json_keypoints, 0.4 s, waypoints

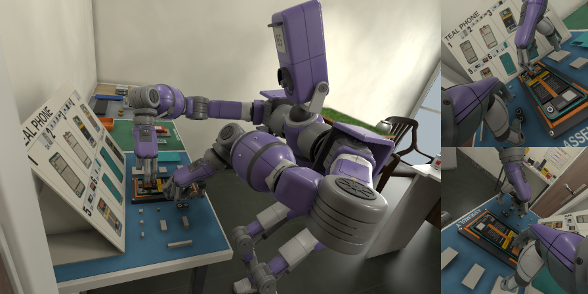R 585 -52 43, 1 -14 -99, 0 99 -14, 73, tips 15 3 124, 24 90 125, 6 90 125, -10 40 66. L 505 90 31, 3 0 -100, -100 1 -3, 25, tips 16 -19 106, 16 -74 108, 6 -44 75, -10 -40 66. Base. Camera 643 568 442, -38 -82 -42, -93 34 17
{"right": {"points": [584.3, -34.4, 161.7, 585.2, -97.3, 49.5, 585.5, -5.7, 36.3], "thumb": [15.0, 2.7, 124.2], "index": [23.9, 90.4, 125.0], "middle": [6.4, 90.1, 124.8], "ring": [-9.8, 39.9, 65.9]}, "left": {"points": [501.0, 90.0, 150.5, 482.3, 90.2, 29.9, 527.0, 89.8, 31.3], "thumb": [16.0, -19.3, 106.5], "index": [16.4, -74.4, 107.9], "middle": [6.1, -43.6, 74.7], "ring": [-10.0, -40.2, 66.4]}, "base": [0.0, 0.0, 0.000]}

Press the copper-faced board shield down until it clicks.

{"right": {"points": [585.2, -34.6, 141.8, 585.3, -99.6, 30.6, 585.6, -7.1, 16.0], "thumb": [15.1, 2.8, 124.2], "index": [23.9, 91.2, 125.1], "middle": [6.4, 91.8, 125.6], "ring": [-9.8, 40.1, 65.2]}, "left": {"points": [501.9, 90.0, 149.9, 483.2, 90.2, 29.3, 527.5, 89.8, 30.6], "thumb": [16.1, -19.7, 106.2], "index": [16.2, -74.0, 108.1], "middle": [6.1, -43.6, 75.1], "ring": [-9.9, -40.3, 66.7]}}
